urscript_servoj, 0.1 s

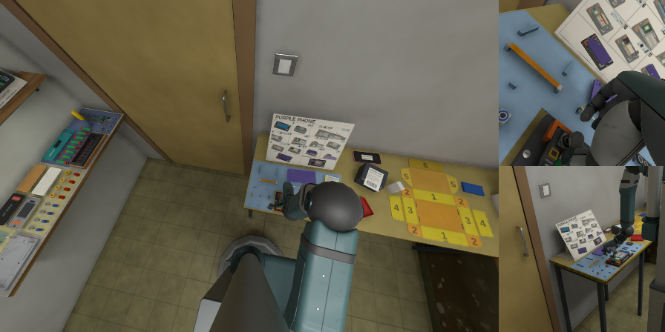R joints -87 63 115 -40 -1, 72 494 28, 2 7 -100, 4 100 7, 9, tips 18 30 106, 18 64 108, 7 43 74. Torso joints 802. Base. Head 100 66. Camera -70 232 908, -7 40 -91, 98 18 0
servoj([-1.5186, 1.1067, 2.0096, -0.6917, -0.0208])
rq_move(231)
set_thumb([0.018, 0.030, 0.106])
set_index([0.018, 0.064, 0.108])
set_middle([0.007, 0.043, 0.074])
set_torso([0.802])
set_base([0.000, 0.000, 0.0000])
set_head([1.7522, 1.1508])

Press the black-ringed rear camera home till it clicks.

servoj([-1.5305, 1.1226, 2.0000, -0.6981, -0.0035])
rq_move(230)
set_thumb([0.018, 0.029, 0.107])
set_index([0.017, 0.064, 0.108])
set_middle([0.007, 0.044, 0.073])
set_base([0.000, 0.000, 0.0004])
set_head([1.7492, 1.1500])
